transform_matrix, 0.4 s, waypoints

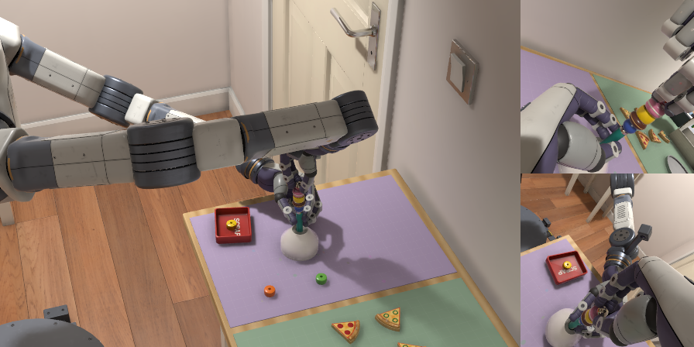R 596 -268 967, 0 0 -100, -37 93 0, 9, tips 15 34 125, 24 57 126, 6 58 126, -10 41 66, -21 39 59. L 602 -263 876, -20 -96 -21, -98 20 -1, 6, tips 15 -35 125, 25 -55 126, 6 -57 125, -10 -43 56, -22 -42 51. Camera 179 -1392 1973, 23 74 -63, 95 -30 -1
right matrix: -0.929 -0.369 -0.002 0.596 -0.369 0.929 0.000 -0.268 0.001 0.001 -1.000 0.967; gripper: 0.009; thumb: 0.015 0.034 0.125; index: 0.024 0.057 0.126; middle: 0.006 0.058 0.126; ring: -0.010 0.041 0.066; little: -0.021 0.039 0.059
left matrix: -0.047 -0.979 -0.196 0.602 -0.202 0.202 -0.958 -0.263 0.978 -0.005 -0.207 0.876; gripper: 0.006; thumb: 0.015 -0.035 0.125; index: 0.025 -0.055 0.126; middle: 0.006 -0.057 0.125; ring: -0.010 -0.043 0.056; little: -0.022 -0.042 0.051

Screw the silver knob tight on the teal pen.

right matrix: -0.907 0.420 -0.005 0.596 0.420 0.907 -0.002 -0.268 0.004 -0.005 -1.000 0.967; gripper: 0.000; thumb: 0.017 0.047 0.121; index: 0.023 0.052 0.124; middle: 0.006 0.054 0.124; ring: -0.010 0.041 0.063; little: -0.020 0.039 0.056
left matrix: -0.047 -0.979 -0.196 0.602 -0.202 0.201 -0.958 -0.263 0.978 -0.006 -0.207 0.876; gripper: 0.000; thumb: 0.018 -0.053 0.119; index: 0.022 -0.044 0.121; middle: 0.006 -0.050 0.121; ring: -0.011 -0.043 0.056
